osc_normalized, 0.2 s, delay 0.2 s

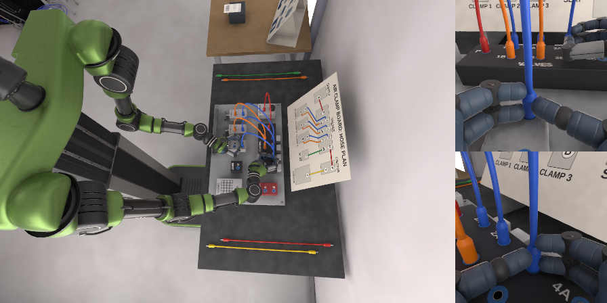R 620 114 895, 68 69 -23, 73 -68 12, 4, tips 0 -8 127, 12 12 131, -12 13 132. L 464 169 890, 96 9 -25, 6 -99 -11, 4, tips 0 9 127, 12 -12 131, -12 -13 132. Base. Camera 531 -259 2014, -12 33 -94, 99 5 -11

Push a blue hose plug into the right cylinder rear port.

[0.001, 0.003, 0.001, 0.000, 0.000, 0.000, 0.58, 0.000, -0.017, 0.003, 0.000, 0.013, 0.001, 0.000, 0.013, 0.001, 0.003, 0.000, -0.002, 0.000, 0.000, 0.000, 0.59, 0.000, 0.016, 0.000, 0.000, -0.011, 0.000, 0.000, -0.014, 0.001, 0.000, 0.000, 0.000]
